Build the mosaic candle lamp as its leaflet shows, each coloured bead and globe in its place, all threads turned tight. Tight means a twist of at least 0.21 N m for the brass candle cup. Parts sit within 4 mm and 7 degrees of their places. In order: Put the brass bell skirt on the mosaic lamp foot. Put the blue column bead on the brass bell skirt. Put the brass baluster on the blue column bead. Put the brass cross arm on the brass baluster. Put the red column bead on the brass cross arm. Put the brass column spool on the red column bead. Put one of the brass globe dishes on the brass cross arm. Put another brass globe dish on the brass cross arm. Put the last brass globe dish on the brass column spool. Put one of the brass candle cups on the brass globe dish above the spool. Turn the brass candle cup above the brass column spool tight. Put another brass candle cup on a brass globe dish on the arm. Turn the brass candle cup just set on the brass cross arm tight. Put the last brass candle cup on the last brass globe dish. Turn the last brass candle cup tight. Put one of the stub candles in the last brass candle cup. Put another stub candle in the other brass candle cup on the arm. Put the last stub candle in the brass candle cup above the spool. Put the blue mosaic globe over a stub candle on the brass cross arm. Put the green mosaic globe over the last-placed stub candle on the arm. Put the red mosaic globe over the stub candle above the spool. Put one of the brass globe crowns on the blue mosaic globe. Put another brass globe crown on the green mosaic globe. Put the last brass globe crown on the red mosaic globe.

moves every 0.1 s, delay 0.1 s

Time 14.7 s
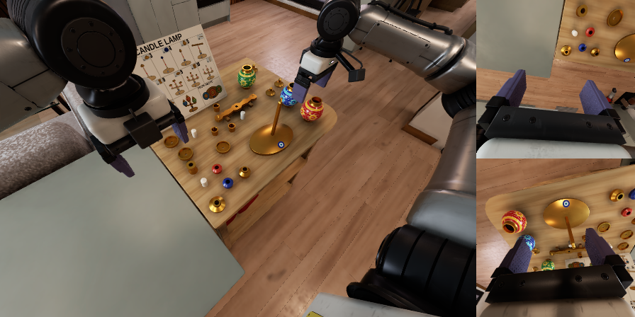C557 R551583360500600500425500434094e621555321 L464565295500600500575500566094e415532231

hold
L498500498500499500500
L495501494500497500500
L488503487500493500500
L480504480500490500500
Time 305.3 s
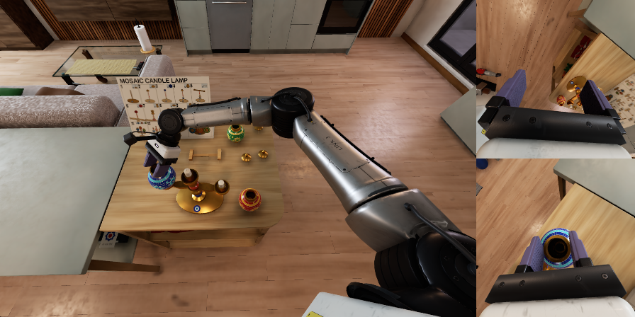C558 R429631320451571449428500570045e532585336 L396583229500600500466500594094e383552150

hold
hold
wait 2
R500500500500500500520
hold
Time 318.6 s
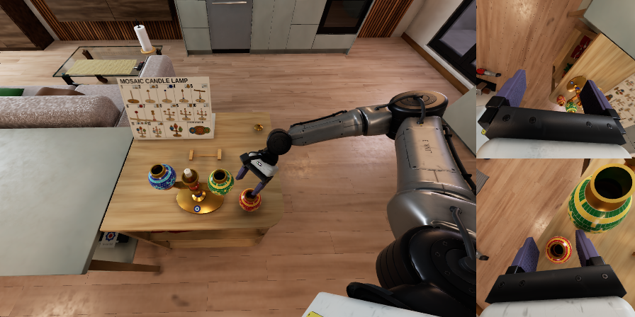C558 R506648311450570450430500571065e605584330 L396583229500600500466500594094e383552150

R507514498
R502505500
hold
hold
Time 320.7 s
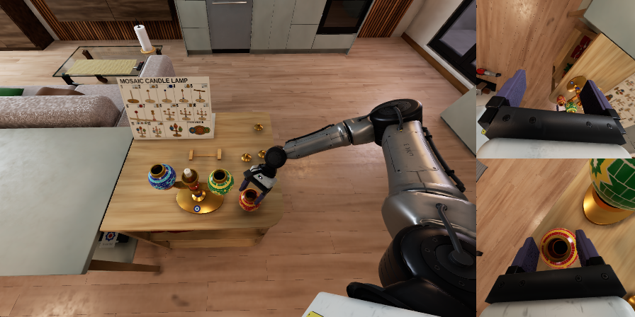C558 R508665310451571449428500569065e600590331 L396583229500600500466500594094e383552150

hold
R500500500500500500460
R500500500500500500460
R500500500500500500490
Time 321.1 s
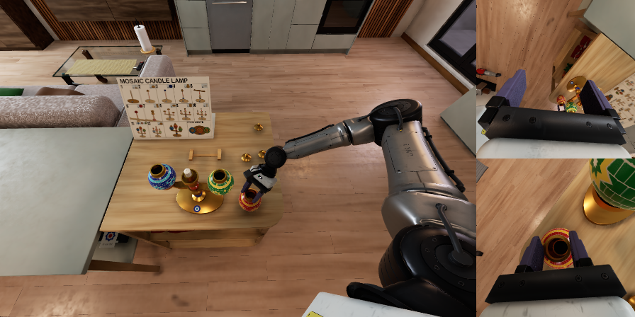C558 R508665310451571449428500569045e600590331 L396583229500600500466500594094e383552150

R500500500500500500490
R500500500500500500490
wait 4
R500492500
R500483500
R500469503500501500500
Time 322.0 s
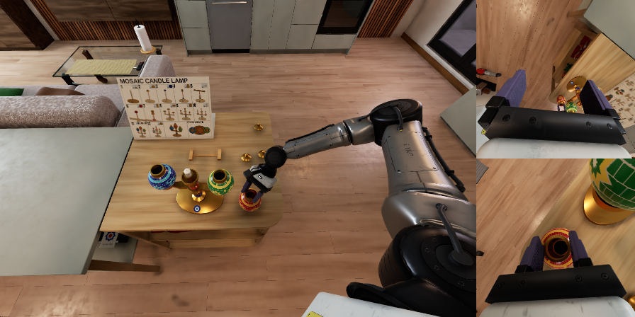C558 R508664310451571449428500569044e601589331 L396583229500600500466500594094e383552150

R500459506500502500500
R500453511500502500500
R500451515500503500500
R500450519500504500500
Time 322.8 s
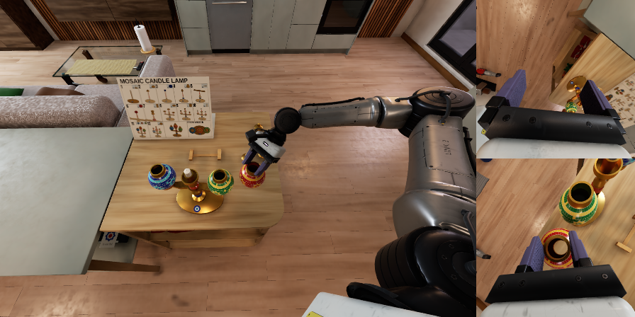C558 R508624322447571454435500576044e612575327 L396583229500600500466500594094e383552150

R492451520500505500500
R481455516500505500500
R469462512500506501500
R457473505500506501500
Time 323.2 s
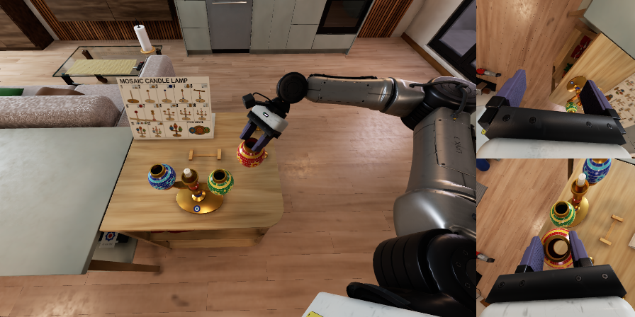C558 R503604330444571458440500580044e606571330 L396583229500600500466500594094e383552150

R450484500500505500500e458490519
R449493496500505500500e457489517
R452497495500504500500
R464499495500503501500
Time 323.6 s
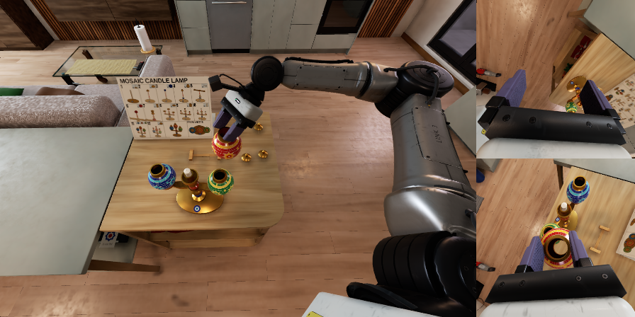C558 R482598330441571462447500585044e588567337 L396583229500600500466500594094e383552150

R477500497500502501500
R490501499
hold
hold
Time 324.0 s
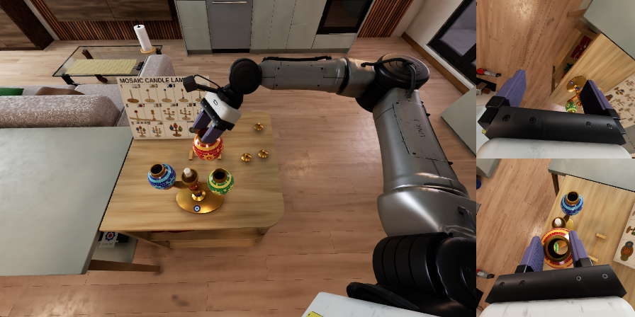C558 R473597329439571464448500586044e583566339 L396582229500600500466500594094e384552150

hold
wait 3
R493500496
R485500491
R476500486
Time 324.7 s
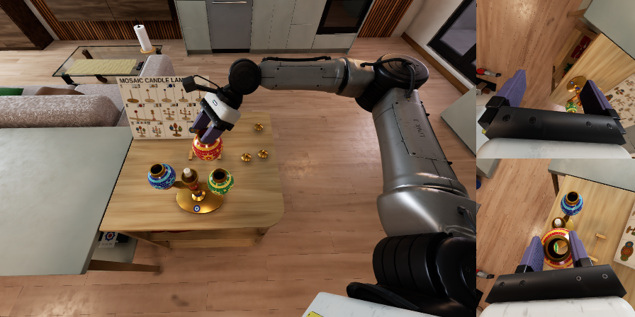C558 R472597328439571463448500586044e582566339 L396583229500600500466500594094e383552150

R470500482
R467502480
R469504481
R480510487
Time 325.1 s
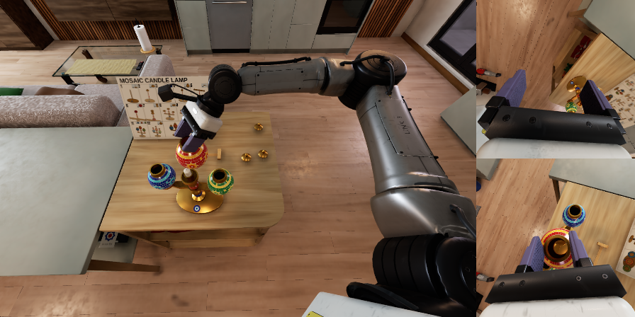C558 R458598320440571463448500586044e567565341 L396582229500600500466500594094e383552150

R491517494
R498519499e497504500
R500518501e499504501
R500513501
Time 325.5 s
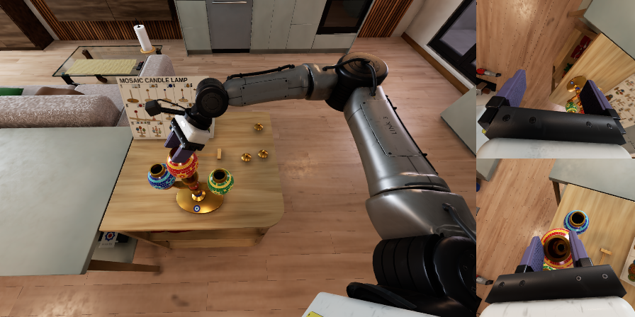C558 R454605317439571464448500586044e564567341 L396583229500600500466500594094e383552150

R500511500
R501511500
R501509500
R500509501
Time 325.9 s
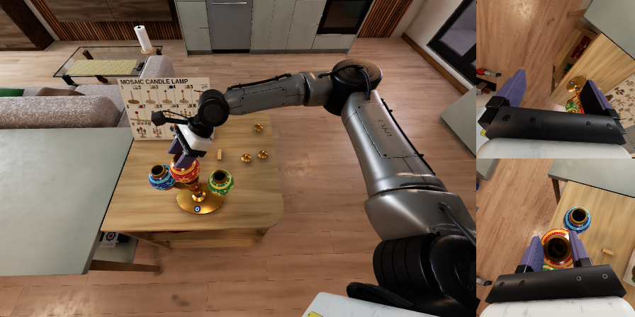C557 R456610317439571464449500586044e565569341 L397582229500600500466500594094e384550150

R500509501
R500507500
R500506500
R500504500
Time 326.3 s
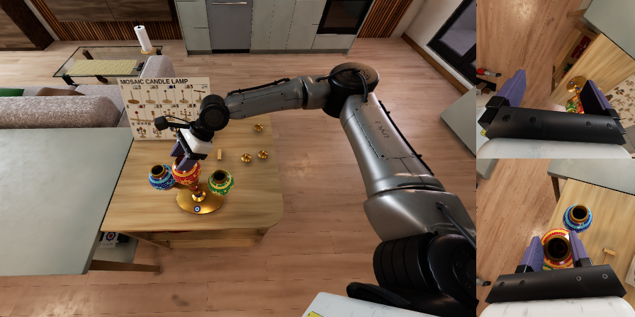C557 R456613317439571464449500586044e565570341 L397582229500600500466500594094e384550150

hold
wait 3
R500500500500500500521
hold
hold
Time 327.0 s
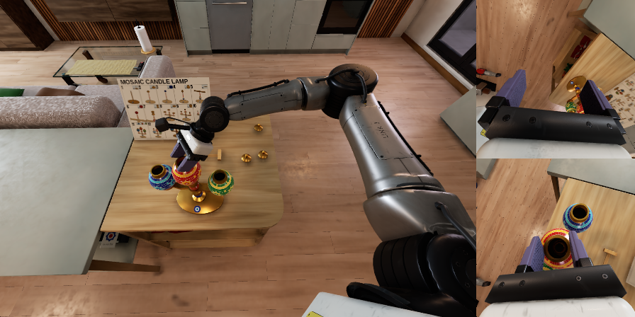C557 R456614317439571464449500586044e565571341 L397582229500600500466500594094e384550150

hold
hold
hold
R502496501
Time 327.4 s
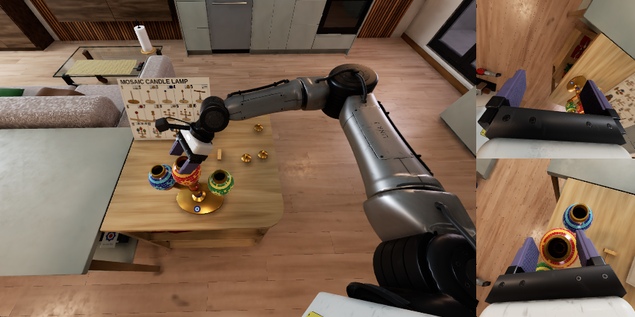C557 R456614317439571464449500586065e565571341 L397582229500600500466500594094e384550150

R505489502
R511488508501499498468
R520495517503497495500
R526509524505494492500
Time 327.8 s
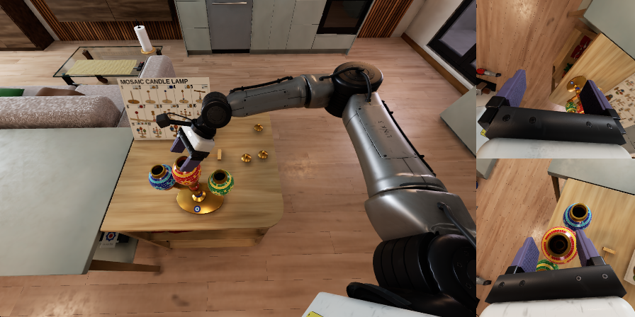C557 R459610320441572464448500585065e569569341 L397582229500600500466500594094e384550150

R530526528507492490500
R530537529508491489500
R531539529508491489500e506504500
R531539530509491489500
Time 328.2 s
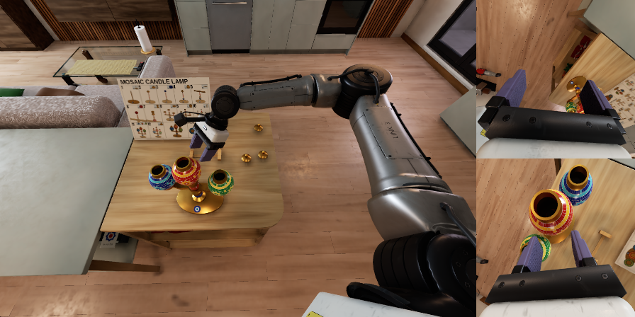C557 R470620330454582465440500580047e572571340 L397582229500600500466500594094e384550150

R531538531510491490500
R531539531510491490500
R531540530510491490500
R530539530510491491500
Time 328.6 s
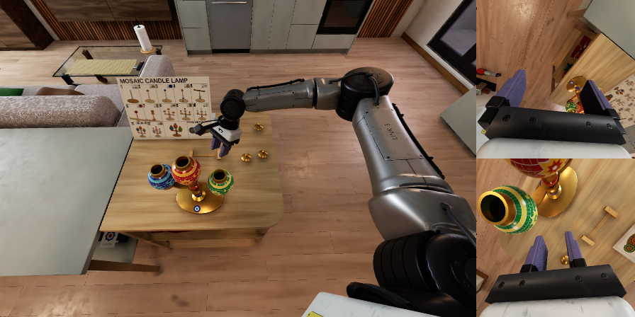C558 R482638343472592472429500570033e573575341 L396583229500600500466500594094e383552150

R530538531510492491500e499506500
R531538531511492491500
R530538531512491492500
R529537530511491493500
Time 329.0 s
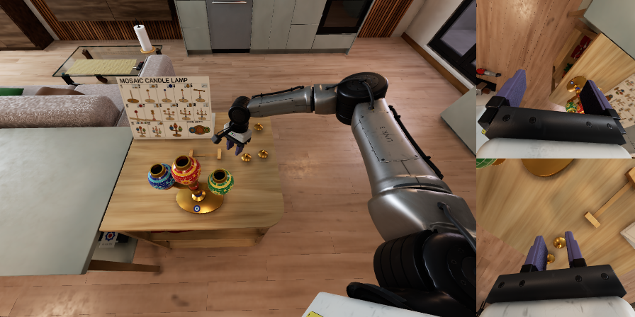C558 R497656358489598485419500559033e574580340 L396583229500600500466500594094e383552150

R526533528510492493500
R521526522509494495500
R514518515506496497500
R508510508504498498500e498500500
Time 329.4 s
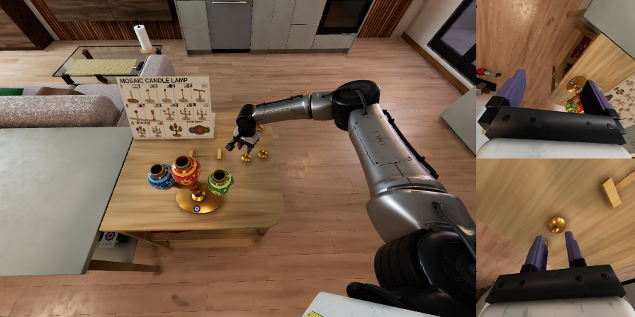C558 R508669369499600498413500550033e574584340 L396583229500600500466500594094e383552150

R503503504502499499500
hold
hold
R500500499
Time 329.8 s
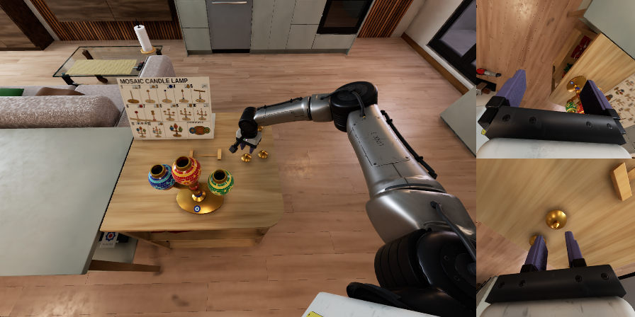C558 R509671370500600500413500549033e573584340 L396583229500600500466500594094e383552150

hold
R499500500
hold
hold
R500508499
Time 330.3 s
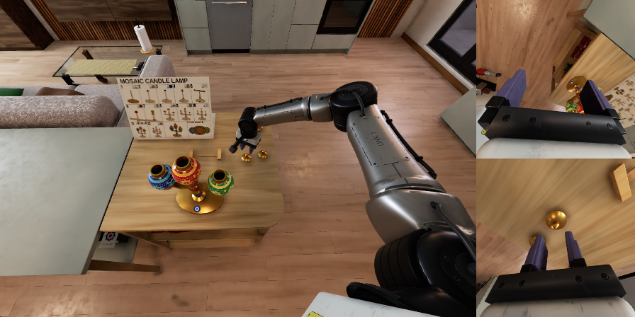C558 R509671370500600500413500549033e573584340 L396583229500600500466500594094e383552150

R499517499
R498524499
R498527499
R499524500
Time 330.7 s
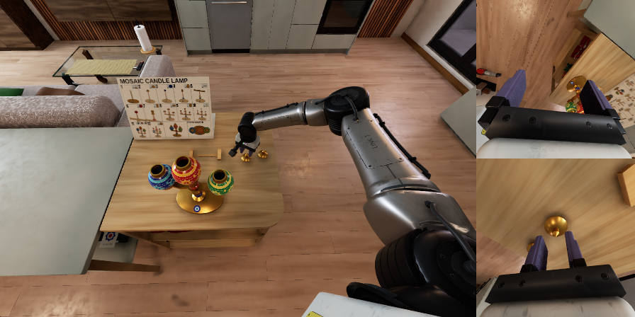C558 R508679370500600500413500549033e571587340 L396583229500600500466500594094e383552150

R500517500
R500508500
hold
hold
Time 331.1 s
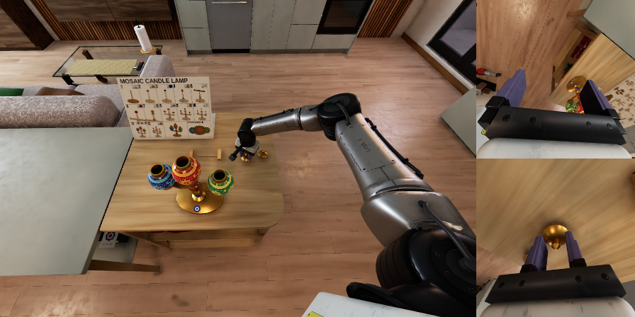C558 R508685370500600500413500549033e568592339 L396583229500600500466500594094e383552150

R500500500500500500467
hold
hold
hold
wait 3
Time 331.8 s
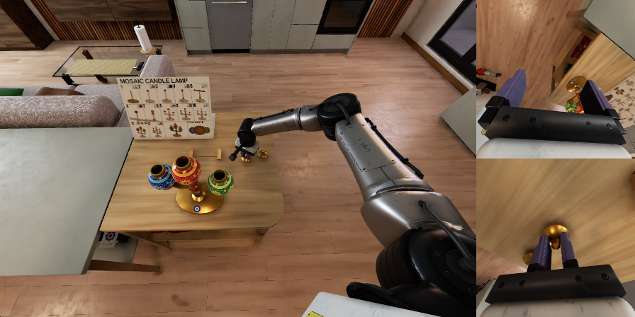C558 R508685370500600500413500549015e568592339 L396583229500600500466500594094e383552150

hold
hold
hold
R500491500
R499481500
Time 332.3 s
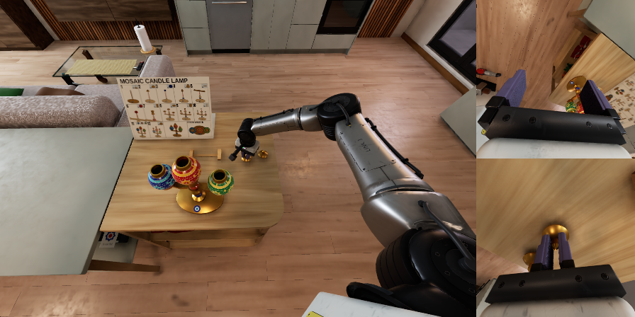C558 R508684369500600500413500549013e569591339 L396583229500600500466500594094e383552150

R495467498500498500500e507480503
R489457494500497500500e504475504
R480454488499494500500
R473457483499491500500
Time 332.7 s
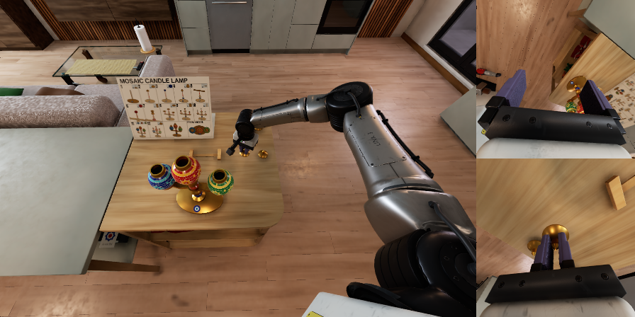C558 R505669368500600501411500546013e571584340 L396583229500600500466500594094e383552150

R468459480500490500500
R466458479500489500500
R466459479500489500500e480480502
R467459479500489500500e477480501
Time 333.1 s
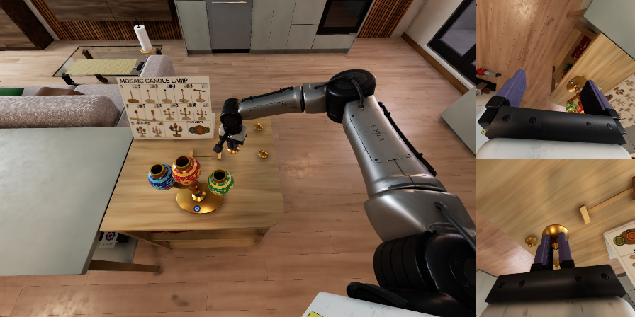C558 R490649358500600500405500530013e564574342 L396583229500600500466500594094e383552150

R466459479499489500500e476481500
R466459479499490500500e475482499
R467459479500490500500e473482498
R467458479500489500500e473479496
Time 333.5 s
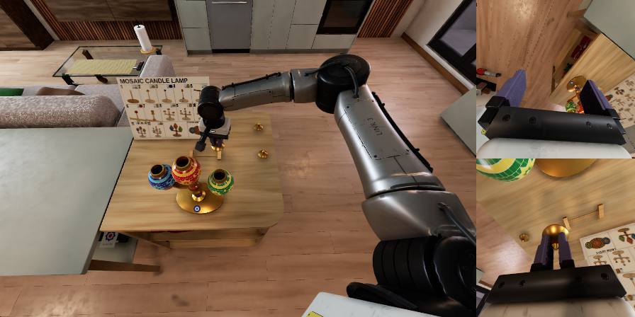C558 R475632349500600500401500514013e554566341 L396583229500600500466500594094e383552150

R466459479500489500500
R466461479500489500500
R463465477500489500500
R459472474500489500500
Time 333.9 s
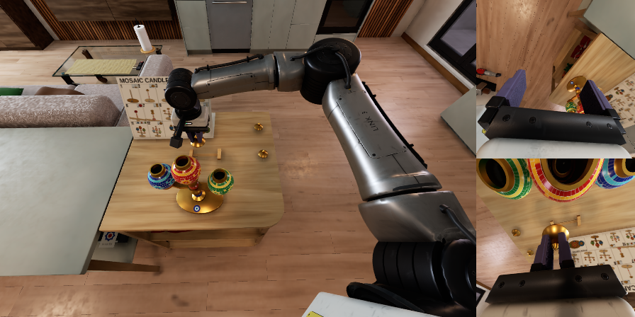C558 R462616341500600500400500500013e545559339 L396582229500600500466500594094e383552150

R455482472500488500500
R453491470500488500500e453494483
R455502471500489500500
R458508474500490500500
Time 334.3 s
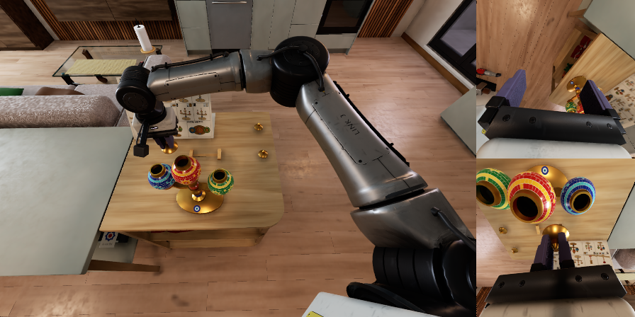C558 R441610328500600500402500481013e522556332 L396582229500600500466500594094e383552150

R470510481500492500500
R481506487500495501500
R491503495
hold
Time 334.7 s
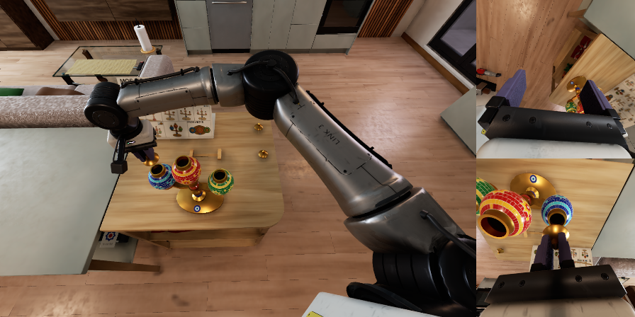C558 R431613322500600500404500473013e512559327 L396583229500600500466500594094e384552150

hold
hold
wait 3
R500507500
R500515500
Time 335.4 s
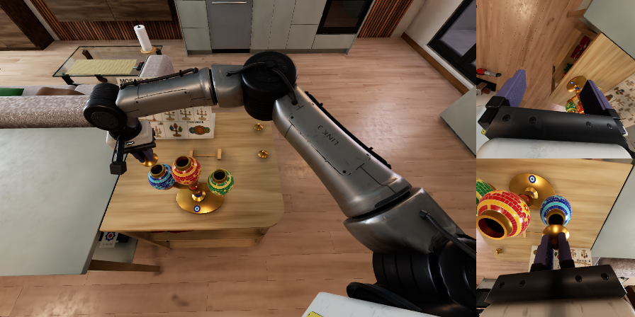C558 R431613322500600500404500473013e512560327 L396583229500600500466500594094e383552150

R500522499
R499523499e496508499
R499519500e497506499
R499511501e500505500
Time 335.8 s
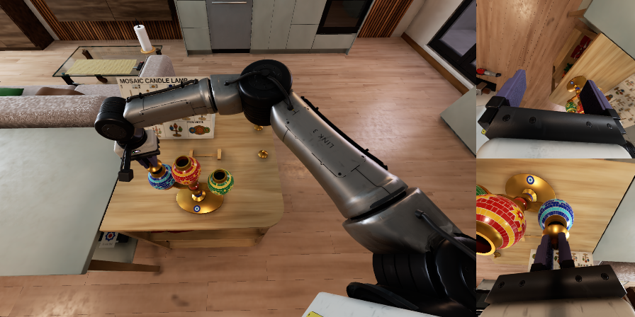C558 R431623322500600500404500473013e511564327 L396583229500600500466500594094e383552150

R500506501
R500505500
R500505500
R500505500
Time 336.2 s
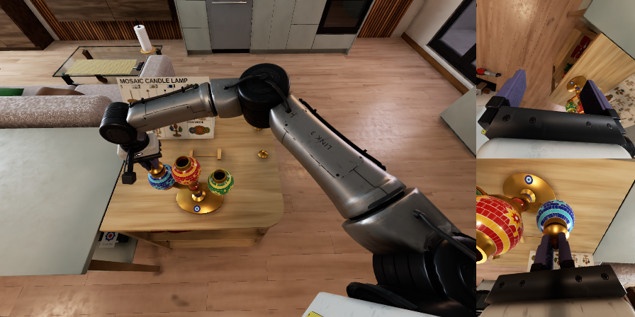C558 R431626322500600500404500473013e511565327 L396583229500600500466500594094e383552150

R500505500
R500505500
hold
hold
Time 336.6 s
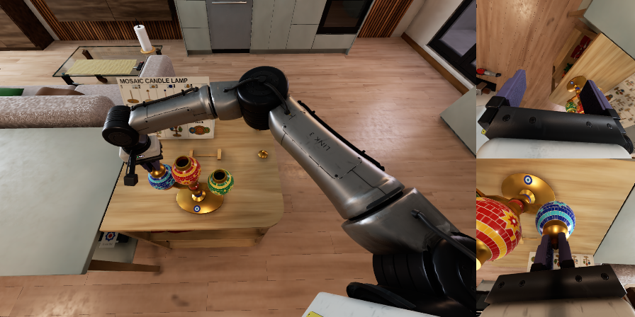C558 R431628322500600500404500473013e511567327 L396583229500600500466500594094e383552150

hold
hold
hold
R500501500500500500520
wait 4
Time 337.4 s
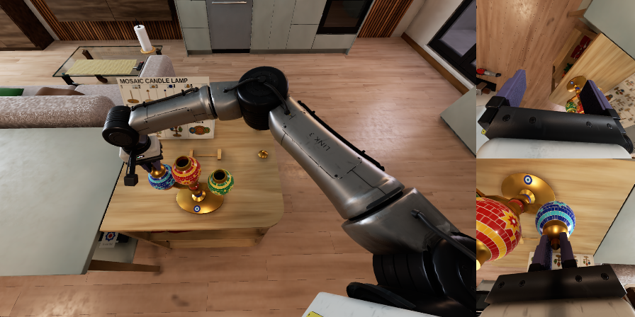C558 R431628322500600500404500473026e511567327 L396583229500600500466500594094e383552150

hold
hold
hold
R501495500
R501488500
